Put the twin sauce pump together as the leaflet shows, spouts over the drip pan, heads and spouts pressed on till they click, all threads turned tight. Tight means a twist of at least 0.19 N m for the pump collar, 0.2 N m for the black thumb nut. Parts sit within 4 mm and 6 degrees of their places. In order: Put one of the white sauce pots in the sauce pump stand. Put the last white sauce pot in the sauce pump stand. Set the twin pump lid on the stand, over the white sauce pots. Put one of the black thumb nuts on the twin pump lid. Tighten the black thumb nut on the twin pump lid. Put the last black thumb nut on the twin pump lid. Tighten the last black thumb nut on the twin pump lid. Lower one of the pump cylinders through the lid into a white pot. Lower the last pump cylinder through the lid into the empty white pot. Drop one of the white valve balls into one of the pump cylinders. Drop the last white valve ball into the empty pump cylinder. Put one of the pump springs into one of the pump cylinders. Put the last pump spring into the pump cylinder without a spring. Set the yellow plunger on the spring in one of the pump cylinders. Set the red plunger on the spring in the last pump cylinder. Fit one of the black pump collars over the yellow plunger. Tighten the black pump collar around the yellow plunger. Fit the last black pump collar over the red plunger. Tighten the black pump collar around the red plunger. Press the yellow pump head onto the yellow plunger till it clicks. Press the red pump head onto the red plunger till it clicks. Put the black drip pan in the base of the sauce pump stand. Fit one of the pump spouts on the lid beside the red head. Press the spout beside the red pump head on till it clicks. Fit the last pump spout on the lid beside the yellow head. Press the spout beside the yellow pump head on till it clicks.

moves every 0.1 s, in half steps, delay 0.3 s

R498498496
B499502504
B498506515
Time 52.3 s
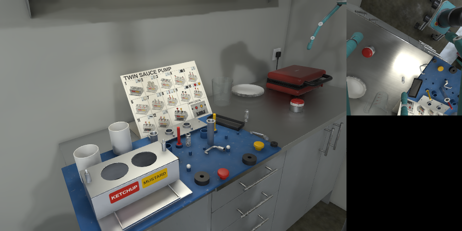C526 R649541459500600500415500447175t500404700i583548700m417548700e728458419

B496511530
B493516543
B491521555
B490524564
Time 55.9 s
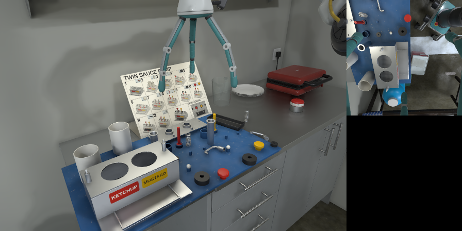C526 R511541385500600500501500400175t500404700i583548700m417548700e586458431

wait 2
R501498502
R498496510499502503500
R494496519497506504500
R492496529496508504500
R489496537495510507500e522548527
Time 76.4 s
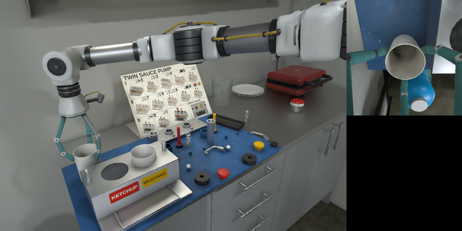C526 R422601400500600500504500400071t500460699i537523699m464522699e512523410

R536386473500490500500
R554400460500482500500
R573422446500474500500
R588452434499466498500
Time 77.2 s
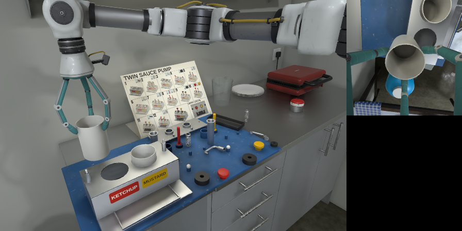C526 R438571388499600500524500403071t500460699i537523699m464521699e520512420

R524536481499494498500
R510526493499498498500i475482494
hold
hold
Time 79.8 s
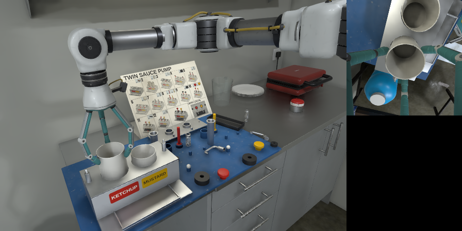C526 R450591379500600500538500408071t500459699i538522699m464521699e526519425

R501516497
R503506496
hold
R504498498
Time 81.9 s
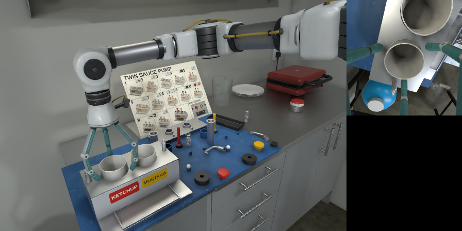C526 R450601379500600500538500408095t500446699i547527700m453527699e526523425

R529436539500488500500
R546446571502476499500
R562472594502462499500
R570496608504454498500
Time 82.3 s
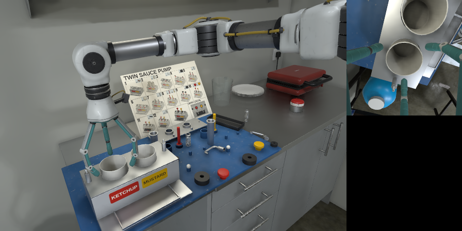C526 R450596380500600500539500408096t500445700i547527700m453527699e527521425

R572508614504450498500
R572510614504448500500
R572510614503448501500
R572510614503448501500
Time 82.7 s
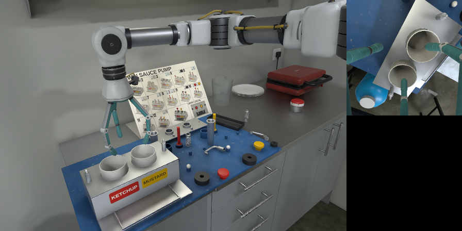C526 R460590395500600501557501418096t500445700i547527700m453527699e540518434

R574510613504448498500
R571510612504448498500
R571510612504448498500
R574510613504448500500
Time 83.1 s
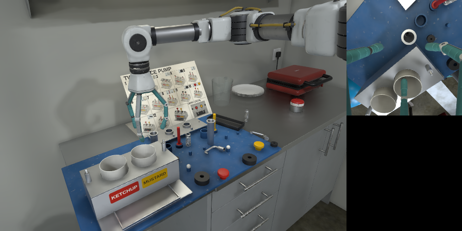C526 R473592417499600503581502441096t500445700i547527700m453527699e559516443

R574510613504448500500
R571524607503454501500
R562544598503462501500
R553566583503470501500
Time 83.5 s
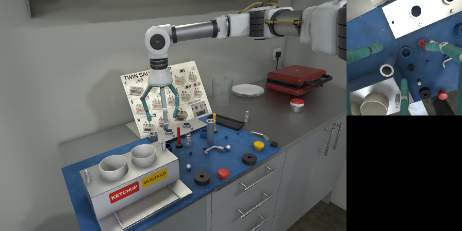C526 R486595438499600504595503470096t500445700i547527700m453527699e576513446

R543582564503474501500
R530580543503480501500
R520564526
R511540513501494502500
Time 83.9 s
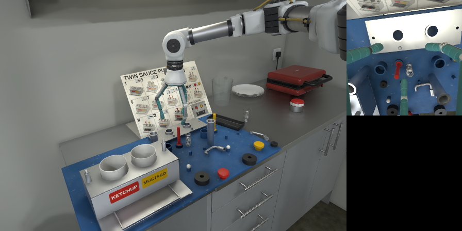C526 R498603457497600505600503496096t500445700i547527700m453527699e587511447

R506518504
R504504498500500500500
hold
hold
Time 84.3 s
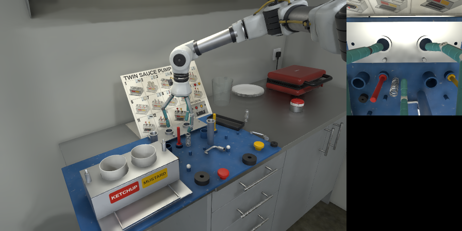C526 R502615464496600506600503505096t500445700i547527700m453527699e588511447

hold
hold
hold
hold
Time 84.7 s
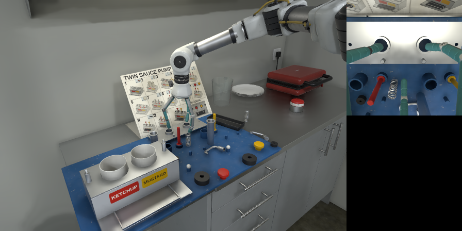C526 R502616464497600505600503505096t500445700i547527700m453527699e587511447

hold
R502504495i499500500m501499500
R502512495t500505500i493496500m507496500
R502522495t500502500i498499500m502499500
R502528495t500503500i497498500m504498500
R503526496t500500499i501501500m498501500
R504518498
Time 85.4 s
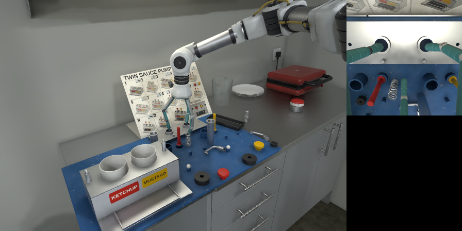C526 R502617464497600505600503505092t500447700i545526700m455525699e587511447

Rt500499500
R503500496
hold
hold
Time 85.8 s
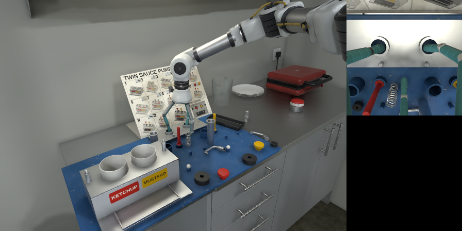C526 R502622464497600505600503505088t500449699i544525700m456525699e585512447

hold
Rt500505500i496498500m505498500
hold
Rt500505500i496497500m504498500
Rt500505500i496497500m504497500
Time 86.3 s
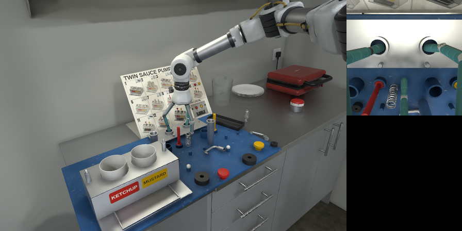C526 R502623464497600505600503505089t500448700i544525700m456525699e585512447

Rt500501500i496497500m504497500
Rt500499500i500501500m504498500
Ri501500500m504498500
Rm504498500
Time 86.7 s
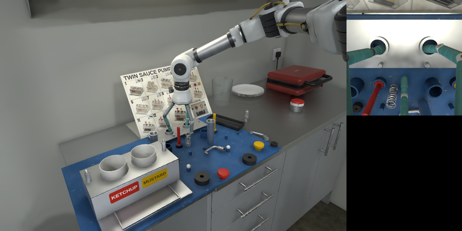C526 R502623464497600505600503505079t500453700i540523700m461523699e585512447

Rm504498500
Rm504498500
Rm504498500
Rm504497500
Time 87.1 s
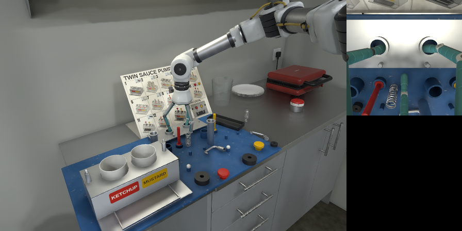C526 R502623464497600505600503505076t500452700i541523700m466520699e585512447

Rm504497500
Rm504497500
Rm504498500
Rm504498500
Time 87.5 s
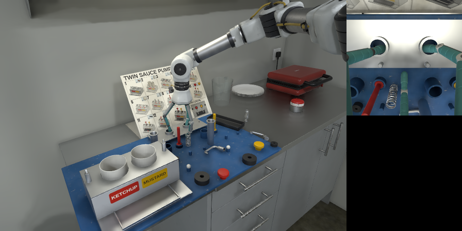C526 R502623464497600505600503505073t500452700i541523700m471517699e585512447

Rm504498500
Rm504498500
Rm504498500
Rm504498500
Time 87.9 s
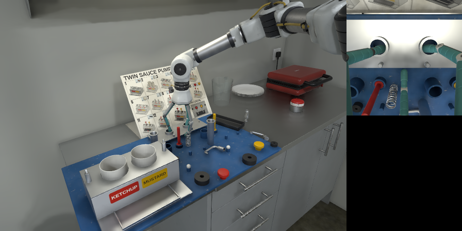C526 R502623464497600505600503505069t500452700i541523700m476514699e585512447

Rt500505499i494497499m505497498
Rt500513498i483491497m515491494
Rt500521496i474485494m524486490
Rt500522496i472485494m526485489
Rt500521497m526485490
Rt500520497
hold
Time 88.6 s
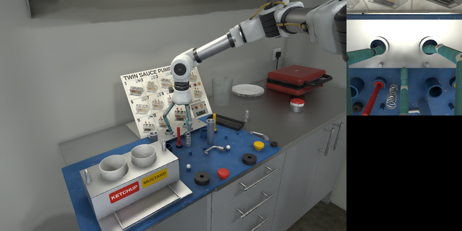C526 R502623464497600505600503505062t500455699i539522699m481511699e585512447

hold
R500480496
R499462489
R495436480m521487492
R489418470
R484404459i474483494m523488491
R482400451
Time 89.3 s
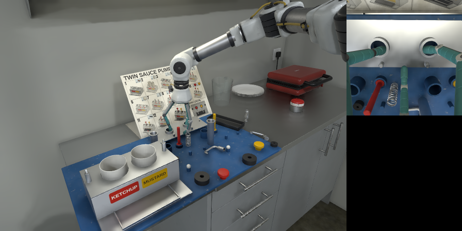C526 R502621463497600505600503505059t500456699i538523699m483510698e586512447

R480402447
R478412442
R471434428i475482494
R466456414
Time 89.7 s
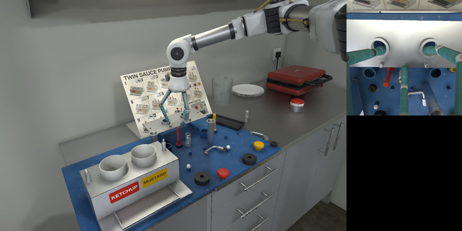C526 R499606457496600505600503505059t500456699i538523699m482510698e588510447

R461472403
R460476402
R460478402
R460478402e441512494
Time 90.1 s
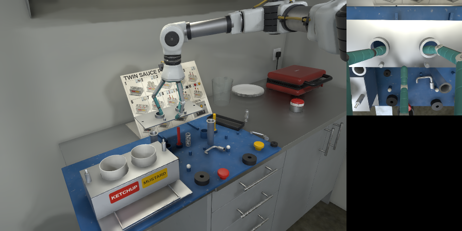C526 R493593445497600505600503505059t500456699i538523699m483510698e585511447

R462480401
R460482402
R462486401e430506486
R460486402501498502500i475482494m523489492e431502483
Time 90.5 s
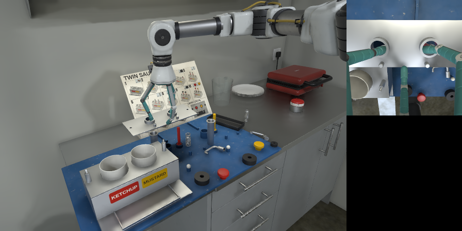C526 R485590427497600505600503505059t500456699i538522699m483510698e574514446

R460488402
R462492401
R462494401
R463496402
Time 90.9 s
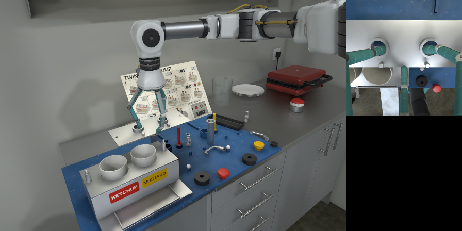C526 R477588410497600505600503505059t500456699i538522699m483510698e560515443

R463496409
R468498418
R478504437
R486508458
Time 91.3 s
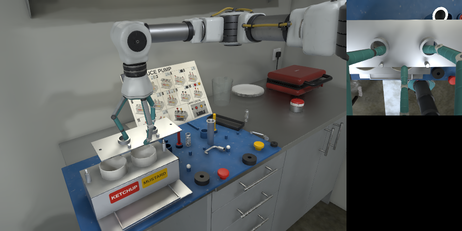C526 R469588392496600506600503506059t500456699i539522699m483510699e546517437

R496506479
hold
hold
hold
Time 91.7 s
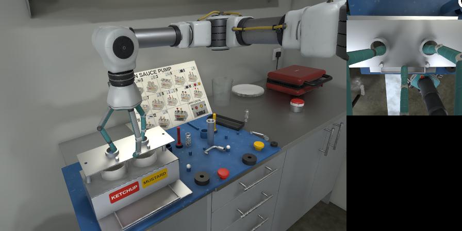C526 R464589380497600506600503506059t500456699i539522699m483510699e536519432

hold
hold
R501498497496502497500i475481494m523490491
R498500501490502494500
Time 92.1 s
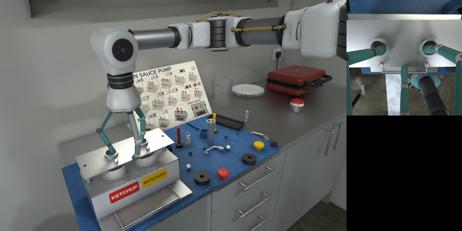C526 R464590379496600505600503506059t500456699i539522699m483510699e535519432

R498504501490502494500
R501504502494502496500
R504504498
R504504498
R503504496500500500500
